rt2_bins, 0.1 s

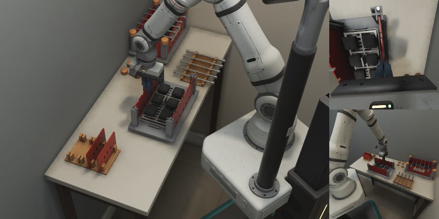R 487 189 102, 0 0 -100, 84 54 0, 3. Base. Camera -520 819 1271, 56 -39 -73, -57 -82 0

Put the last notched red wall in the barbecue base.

0 128 128 128 128 128 128 204 128 128 128
